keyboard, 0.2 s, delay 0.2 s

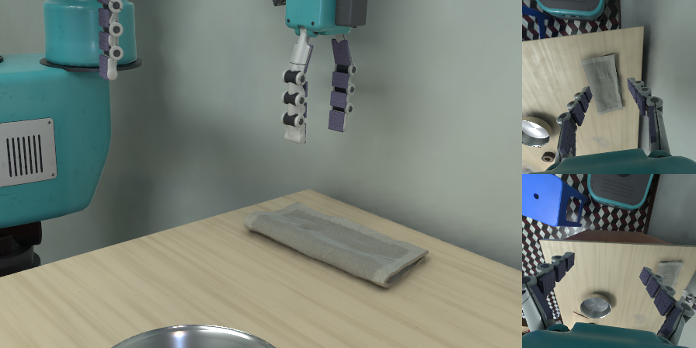R -213 128 651, 0 100 0, 85 0 52, 116. L 74 185 750, 0 100 0, 68 0 74, 70. Camera 322, 1 32 95, 100 -3 0

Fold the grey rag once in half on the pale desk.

esc
